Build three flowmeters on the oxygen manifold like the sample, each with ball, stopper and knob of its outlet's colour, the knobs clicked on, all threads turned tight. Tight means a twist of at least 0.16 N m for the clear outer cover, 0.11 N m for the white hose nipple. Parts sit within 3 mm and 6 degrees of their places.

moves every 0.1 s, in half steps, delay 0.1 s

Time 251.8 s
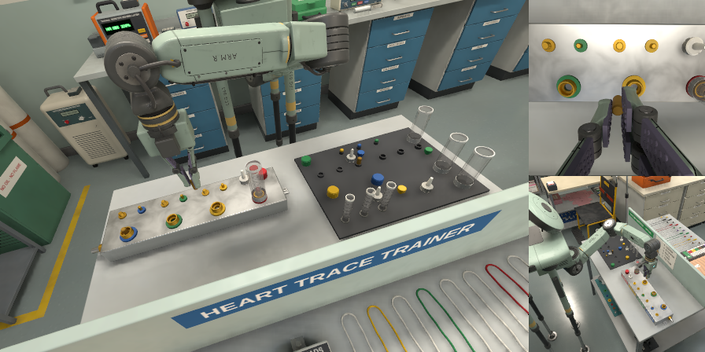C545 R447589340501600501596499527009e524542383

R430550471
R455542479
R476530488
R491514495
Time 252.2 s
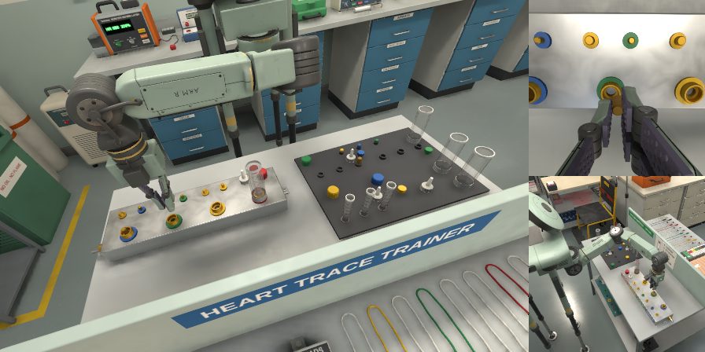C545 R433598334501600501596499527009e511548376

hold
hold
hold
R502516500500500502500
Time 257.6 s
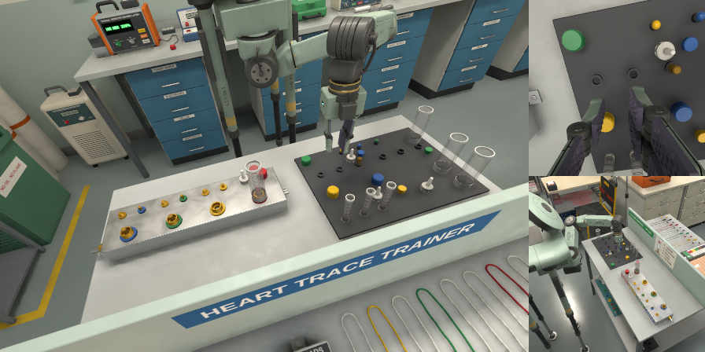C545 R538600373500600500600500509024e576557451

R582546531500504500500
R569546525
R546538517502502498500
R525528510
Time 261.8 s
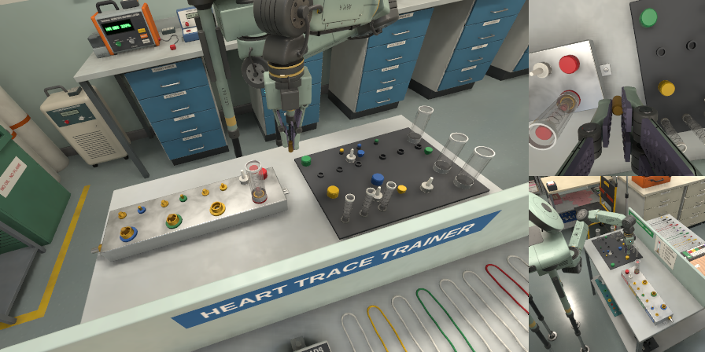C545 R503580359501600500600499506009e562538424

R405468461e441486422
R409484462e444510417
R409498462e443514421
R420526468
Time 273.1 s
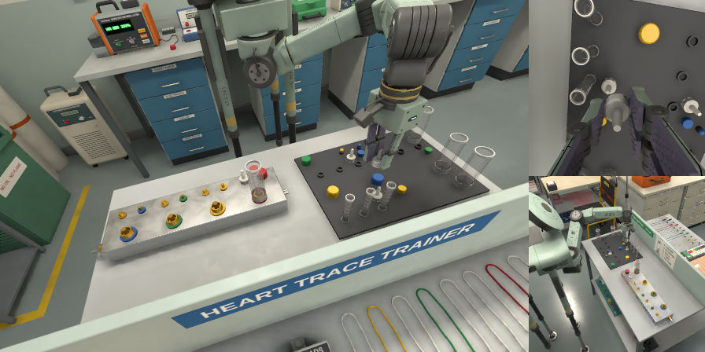C545 R551592350501600500456501590024e569542438

R392476492500464502500e484492459
R390476493500462502500e481496451
R392476494500462500500e475490450
R390476493500464500500e472494443
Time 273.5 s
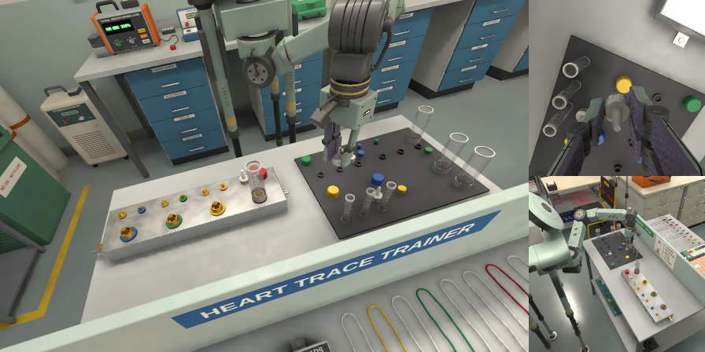C545 R528586349500600500434500575024e566541430

R392476492500464502500e469492441
R390478493500464502500e462488442
R392480494500462500500e459494437
R392484494500462500500e455492438
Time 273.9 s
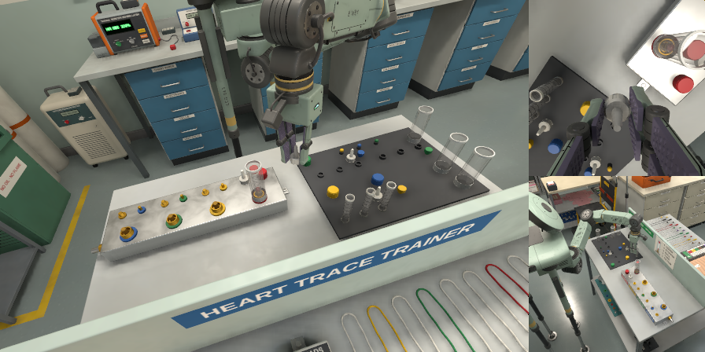C545 R508582348500600500418500558024e559538418

R390490491500462502500e451496436
R388498491500462502500e445500435
R388504493500462502500e441500436
R392512494500464500500e439510436
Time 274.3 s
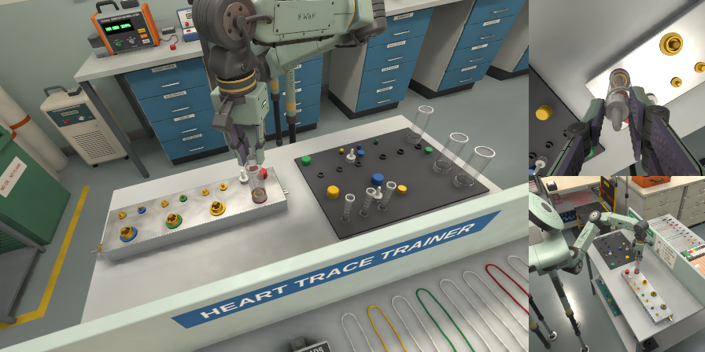C545 R482579346500600500405500530024e548537404

R392518494500464502500e436510440
R390524491500462502500e430506445
R392524492498464500500e428518442
R392526494498464500500e423520446
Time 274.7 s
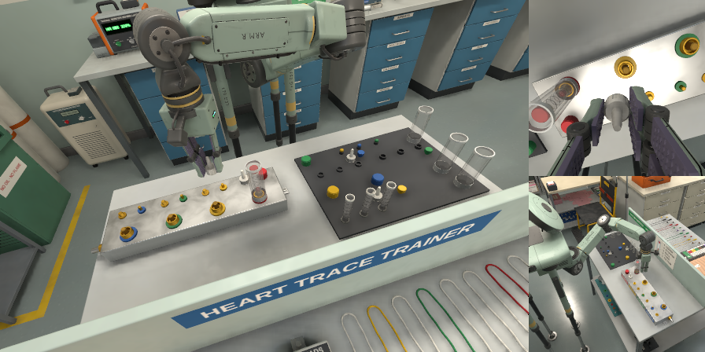C545 R459583345500600501400500504024e534538391

R392528494500464502500
R390526493500462502500
R390526493498462502500
R392526492498464500500
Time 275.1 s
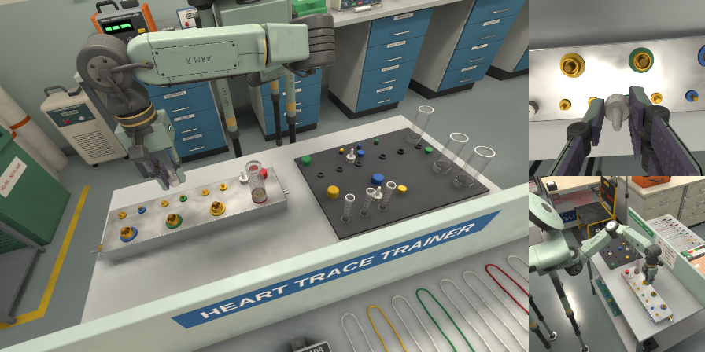C545 R436588343500600501402501478024e516541381

R392526492498464502500
R392526492498464502500
R392528494500462502500
R404528493500468500500
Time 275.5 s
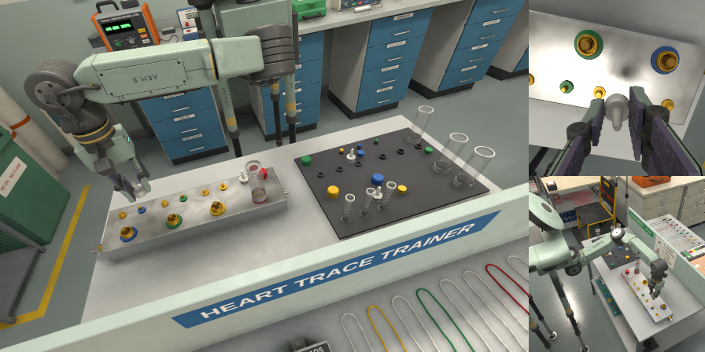C545 R413594342500600500412501453024e495541376

R420530494498472502500
R444528495498480502500
R468522495
R488510496500496502500
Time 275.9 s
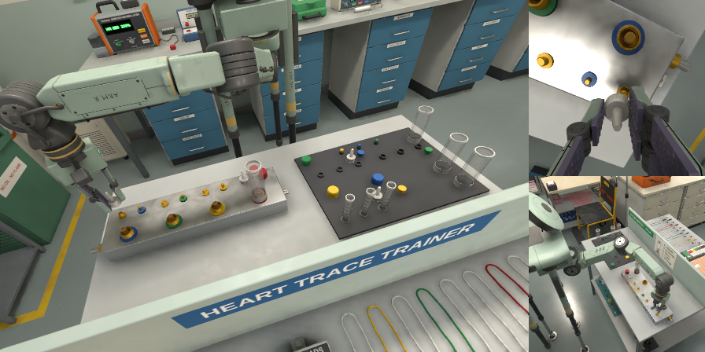C545 R395600341501600500423501436024e479545375

hold
hold
hold
R500518500
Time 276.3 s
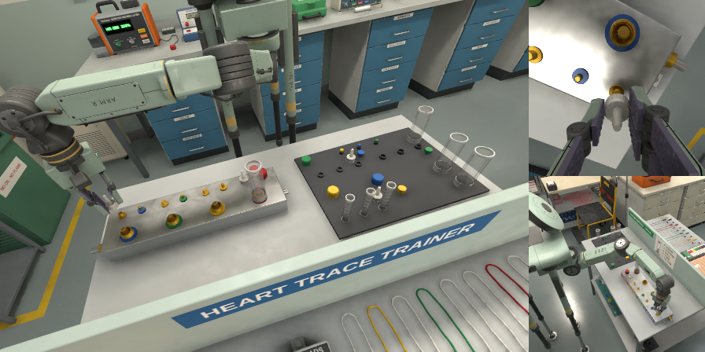C545 R394601340500600500424500435024e478546375

R500534502500502500500
R502536500500516500500
R502522500500530500500
R500512500500538500500
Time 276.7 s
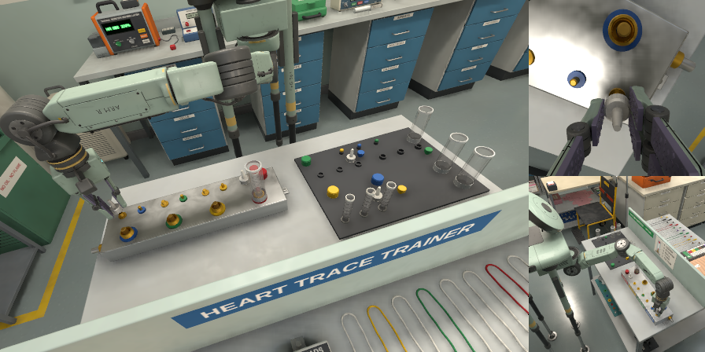C545 R394607341500600500421500438024e478548374

R500510500500538500500
R500508500500538500500
R502506500500538500500
R500504500500538500500
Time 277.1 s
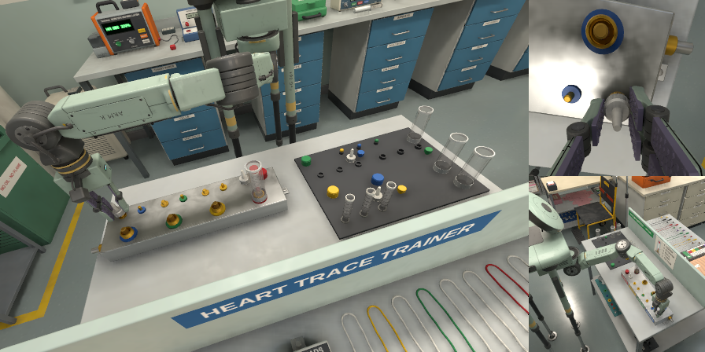C545 R394609341500600500408500462024e478550373

R500504500500538500500
R500506500500538500500
R500506500500536500500
R500504500500524500500
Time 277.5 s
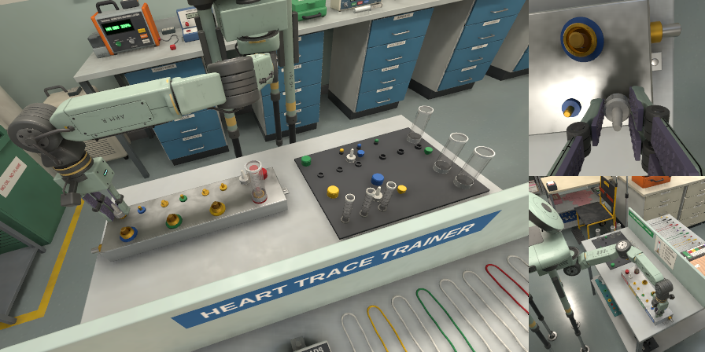C545 R394610340500600500401500485024e478552373

hold
hold
R500504502500542500500
R500504502500584500500
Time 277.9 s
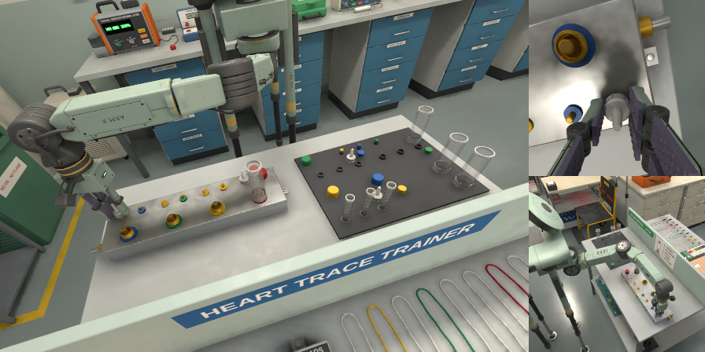C545 R394610340500600500400500499024e478552372

R500504502500606500500
R500504500500606500500
R500504502500606500500
R500504502500608500500
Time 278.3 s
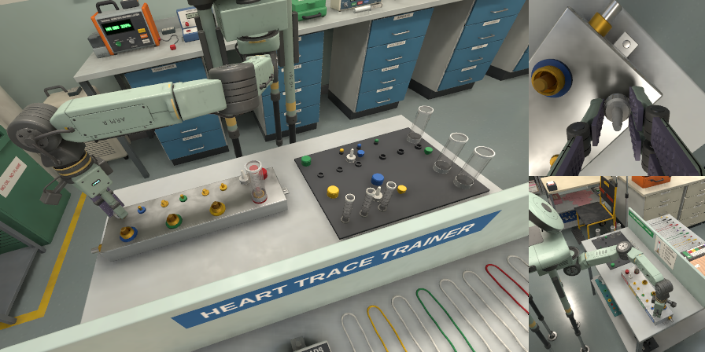C545 R394610340500600500421500561024e478555372

R500504502500608500500
R500504502500606500500
R500504502500606500500
R502502502500608500500
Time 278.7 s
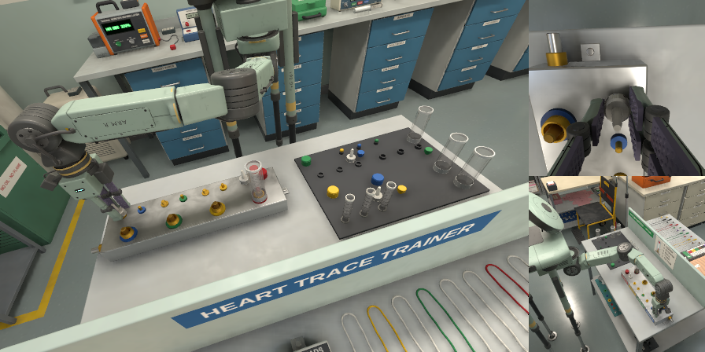C545 R394610340500600500487500599024e479557371

R502502502500610500500
R502502502500608498500
R500502502500606498500
R502502502500606500500
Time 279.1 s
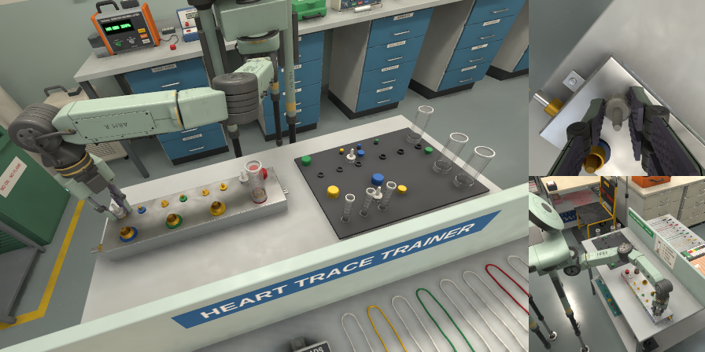C545 R394610340500600500560500580024e479559371

R502502502500608500500
R502502502500608498500
R502502502500608498500
R502502500500608500500
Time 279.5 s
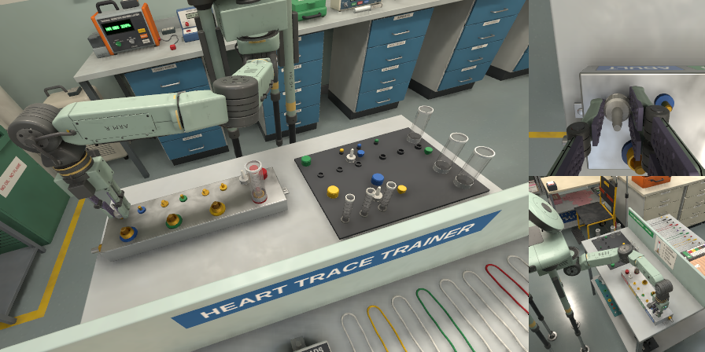C545 R394610340500600500597500526024e478561370

R502502500500608500500
R502502500500600498500
R502502500500564498500
R502502500500524500500
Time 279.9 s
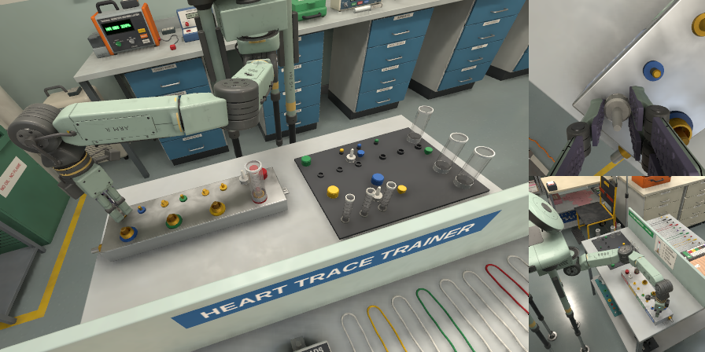C545 R394610340500600500583500444024e478562370

hold
hold
R502502500500500498510
R502502500500500498509
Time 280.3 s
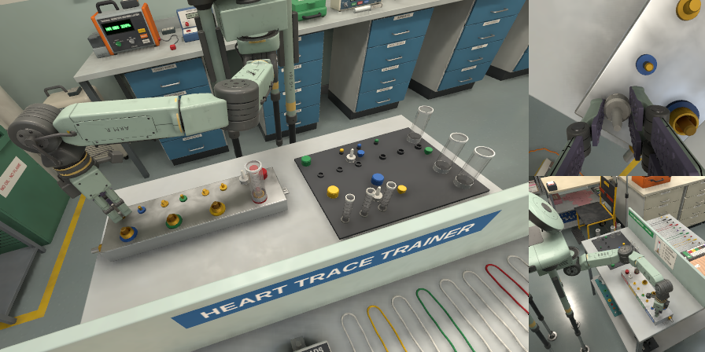C545 R394610340500600500576500435024e478563370

hold
hold
R500500500500492500500
R500500500500456500500
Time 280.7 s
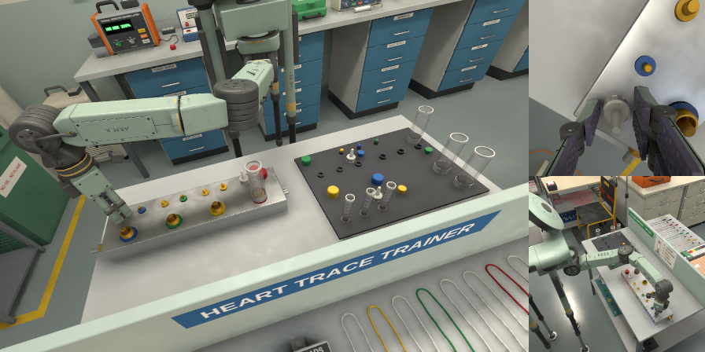C545 R394610340500600500576500435033e478563370

R500498500500416500500
R500498500500394500500
R500500500500392500500
R500500500500392500500e502498500
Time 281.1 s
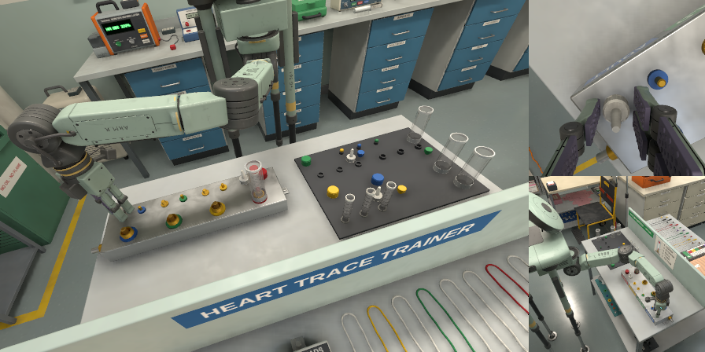C545 R394610340500600500598500479033e478562370

R500500500498390500500
R500500500500392500500
R500500500500392500500
R500500500500392500500
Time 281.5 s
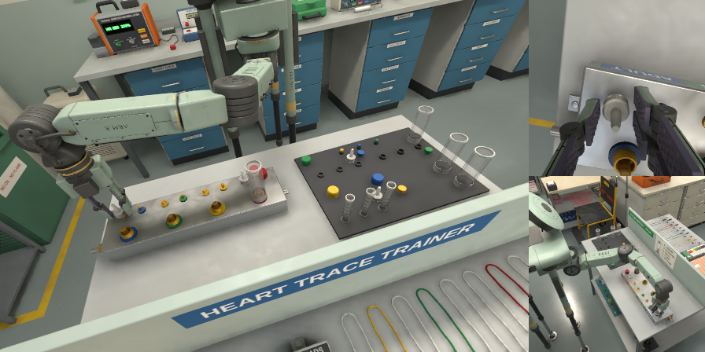C545 R394610341500600500584500554033e478560370

R500500500500392500500
R500500500500390500500
R500500500500392500500
R500500500500392500500
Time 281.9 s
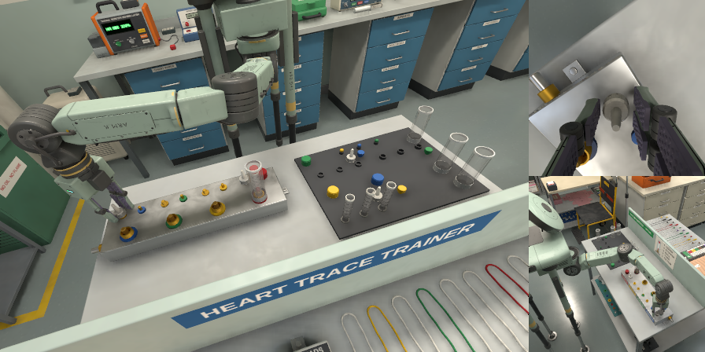C545 R394610340500600500522500598033e479558371

R500500500500394500500
R500500500498392500500
R500500500500392500500
R500500500500390500500
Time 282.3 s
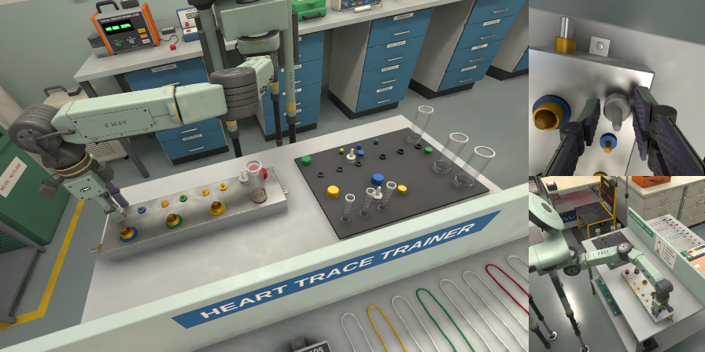C545 R394610340500600500447500585033e479556371

R500500498500390500500
R498498500500392500500
R500500500500394500500
R500500502500394500500e502492502
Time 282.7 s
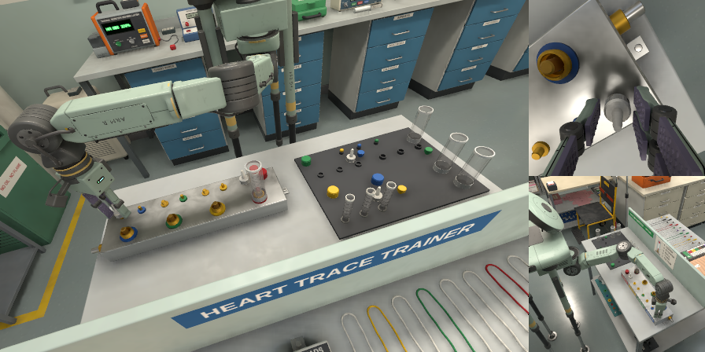C545 R394610340500600500405500531033e478553372

R500500500500394500500
R500500500500392500500
R500500500500390500500
R500500500500392500500
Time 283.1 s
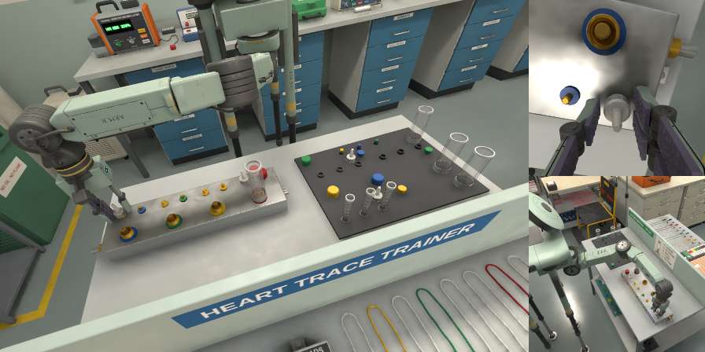C545 R394610340500600500410500456033e478551373

R500500500500400500500
R500500500500436500500
R500500500500474500500
hold
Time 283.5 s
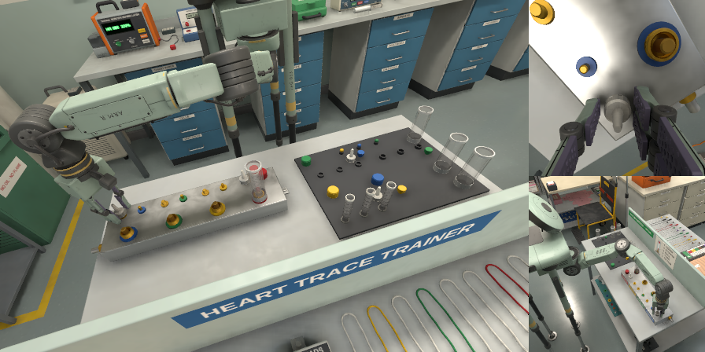C545 R394610340500600500465500406033e478548374

R500500500500500500484
hold
hold
hold
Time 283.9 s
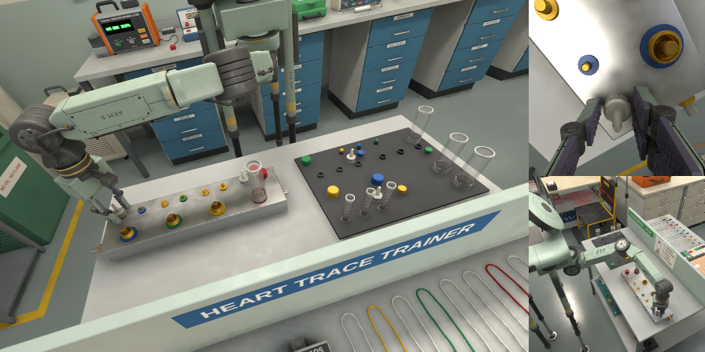C545 R394610340500600500468500405030e478548374

hold
hold
hold
R500500500500500500490
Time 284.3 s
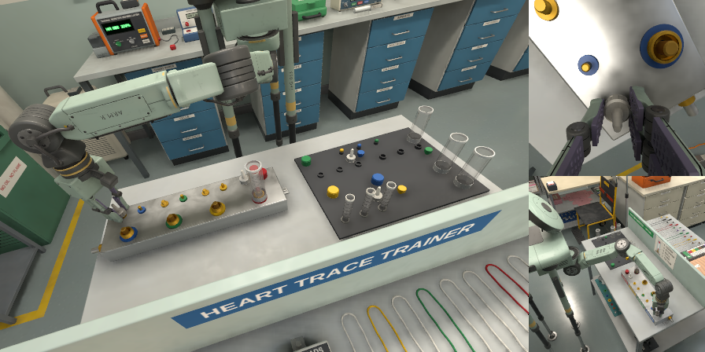C545 R394610340500600500467500405025e478548374

R500500500500508500500
R500500500500544500500
R500500500500582500500
R500500500500604500500
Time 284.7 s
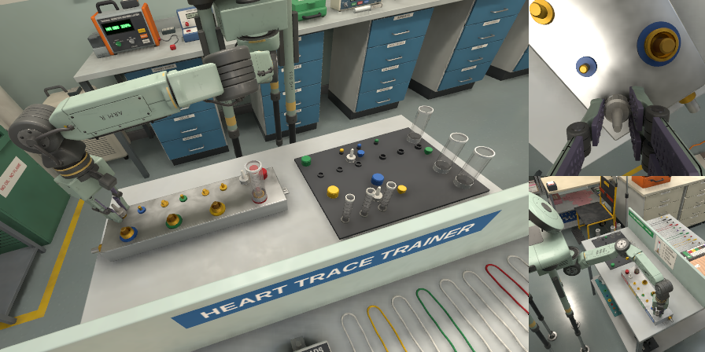C545 R394610340500600500456500410024e478548374

R500500500500608500500
R500500500500608500500
R500500500500608500500
R500500500500608500500
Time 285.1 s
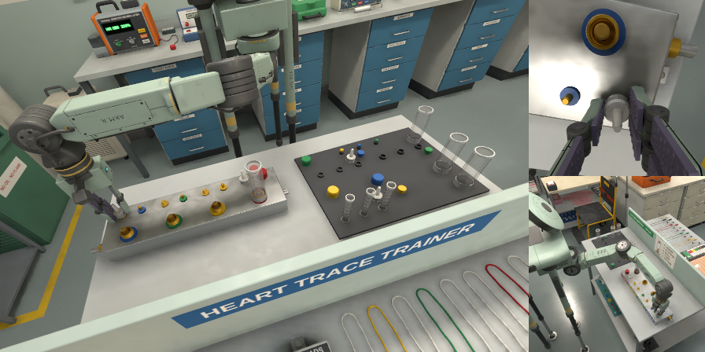C545 R394610340500600500410500457024e478551373

R500500502500608500500
R500500502500610500500
R500500502500608500500
R500500502500606500500
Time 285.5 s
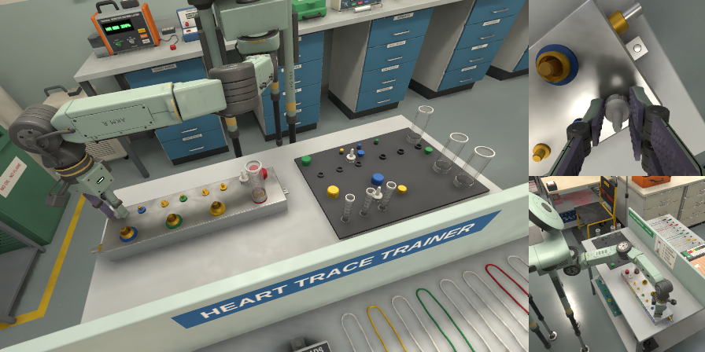C545 R394610340500600500409500542024e479554372

R500500502500608500500
R500500502500608500500
R502500502500608500500
R502500502500608500500
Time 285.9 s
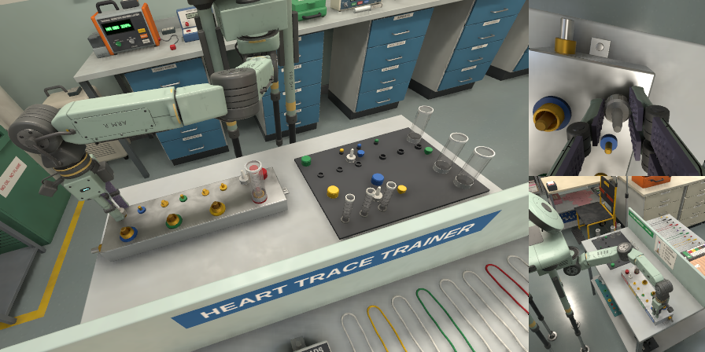C545 R394610340500600500465500594024e479557371

R502500502500606500500
R502500502500608500500
R502500502500610500500
R502500502500610500500
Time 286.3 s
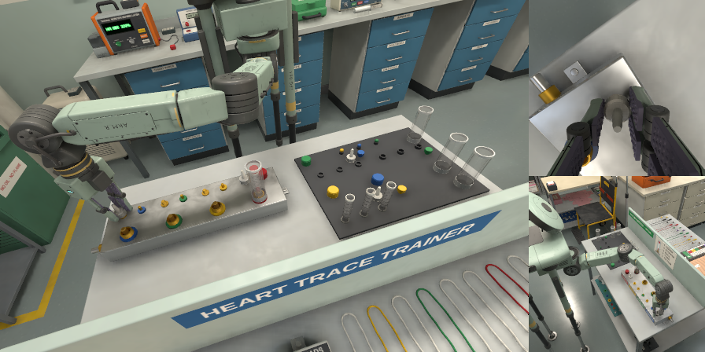C545 R394610340500600500540500591024e479559371

R502500500500610500500
R502500500500610500500
R502500500500606500500
R502500500500608500500
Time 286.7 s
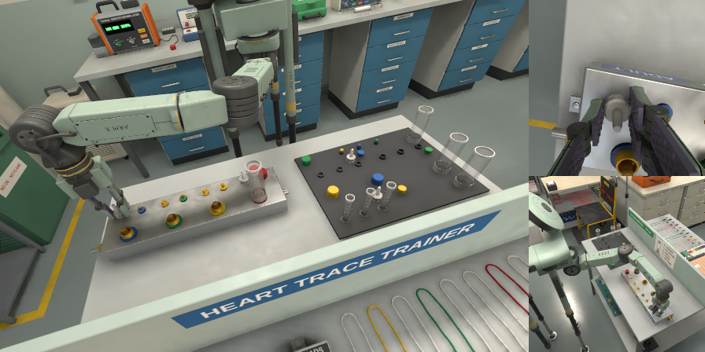C545 R394610340500600500594500535024e478561370

R502500500500608500500
R502500500500608500500
R502500500500602500500
R502500500500566500500
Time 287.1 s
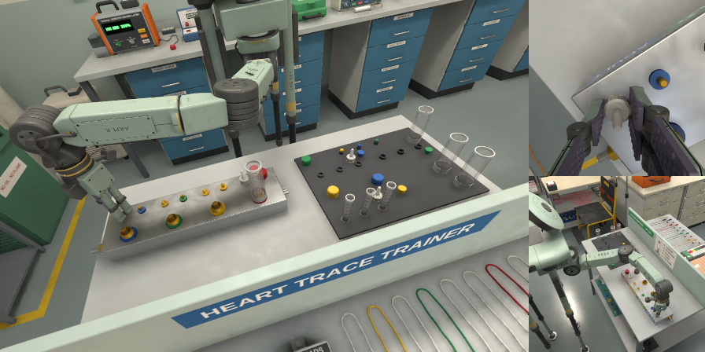C545 R394610340500600500595500469024e478562370

hold
R502500500500504500500
hold
R502500500500500500510
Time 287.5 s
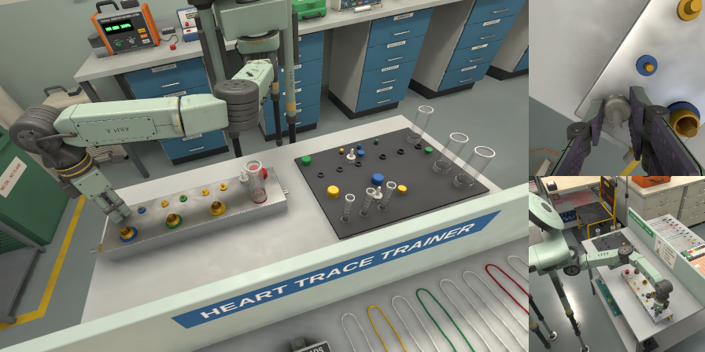C545 R394610340500600500576500435024e478563370

R502500500500498500509
hold
hold
R498500500500494500500
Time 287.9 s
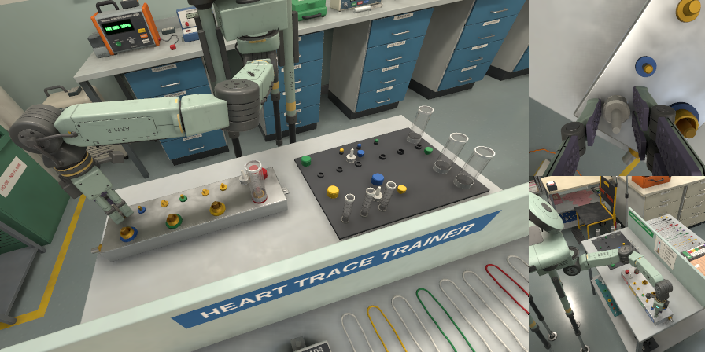C545 R394610341500600500576500435034e479563370

R498500500500458500500
R500500500500416500500
R500500500500396500500
R500500500500394500500
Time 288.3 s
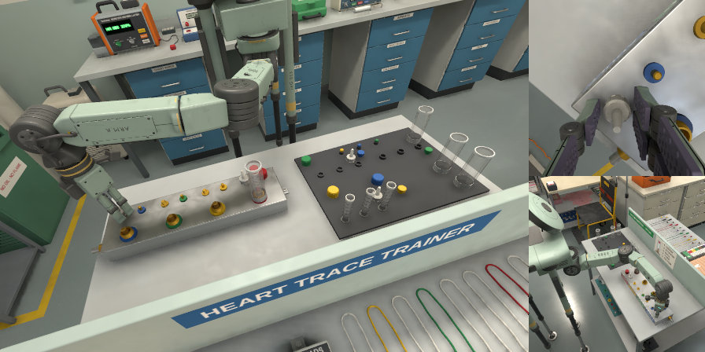C545 R394610341500600500588500452033e478562370

R500500500500392500500e498500500
R500500500500390500500
R500500500500390500500
R500498500500392500500
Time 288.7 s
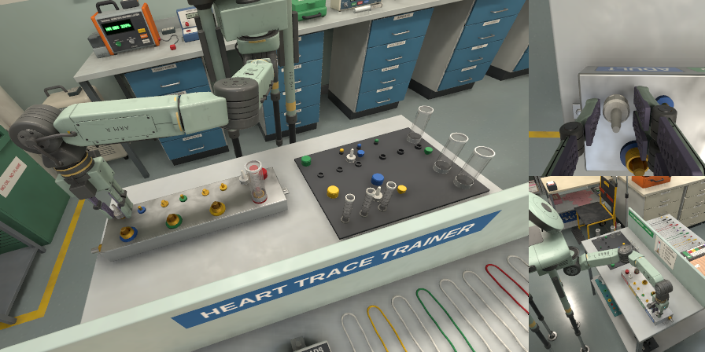C545 R394610341500600500593500536033e478562370

R500500500500394500500
R500500500500392500500
R500500500500390500500
R500500500500392500500
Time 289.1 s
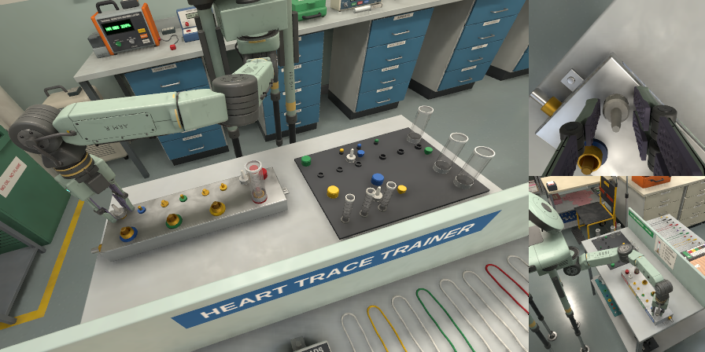C545 R394610341500600500549500587033e478560371

R500500500500392500500
R500500500500392500500
R500500500500390500500
R500500500500392500500
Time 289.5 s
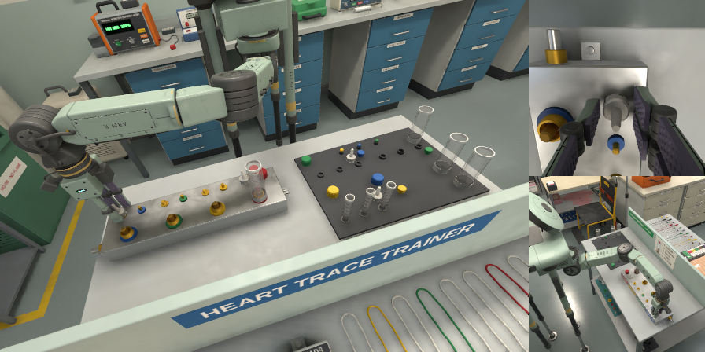C545 R394610341500600500464500593033e478557371

R500498500500394500500
R500500500500394500500
R500500500500390500500
R500500500500392500500
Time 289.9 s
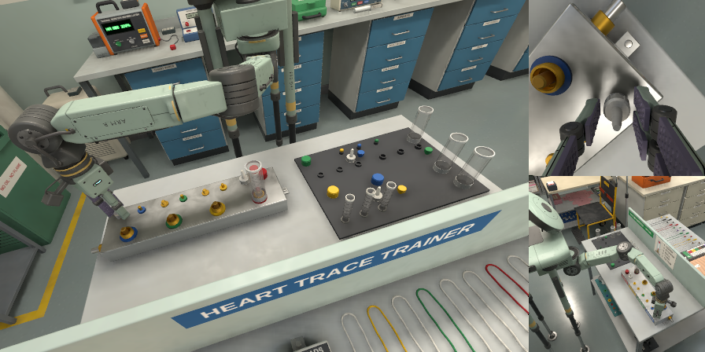C545 R394610340500600500409500541033e478555372

R500500500500392500500
R500500500500392500500
R500500500500392500500
R500498500500392500500
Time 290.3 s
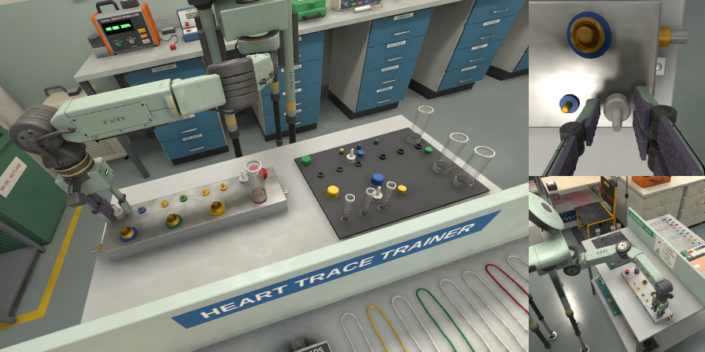C545 R394610340500600500403500474033e478552373

R500500500500390500500
R500500500500398500500
R500500500500436500500
R500500500500476500500
